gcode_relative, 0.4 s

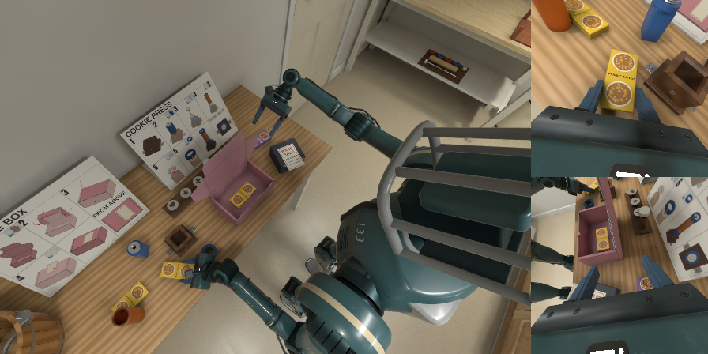R 600 -159 198, -5 74 -67, 100 6 0, 76. L 441 404 21, 60 47 -64, 62 -78 1, 54. Base. Camera 191 314 1002, 28 -35 -89, -72 -69 5

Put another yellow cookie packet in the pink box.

T2 G91 G1 X-0.1 Y-12.0 Z59.1 A0.1 B0.4 C-8.3 S49.5
